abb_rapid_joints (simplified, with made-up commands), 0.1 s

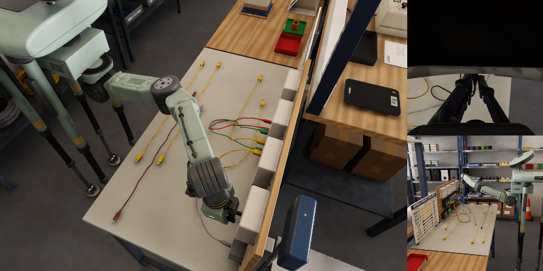R joints 4 109 90 48 -92 -101 -51, 844 -295 971, 18 10 -98, 0 -99 -11, 12. Torso joints 590. Base. Camera 882 -548 1664, -23 56 -79, 92 38 0
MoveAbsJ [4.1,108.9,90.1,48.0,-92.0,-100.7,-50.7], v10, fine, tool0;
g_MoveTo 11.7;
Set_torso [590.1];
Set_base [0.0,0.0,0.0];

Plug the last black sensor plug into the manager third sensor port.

MoveAbsJ [4.7,108.7,90.4,46.3,-91.2,-100.0,-49.2], v80, fine, tool0;
g_MoveTo 0.0;
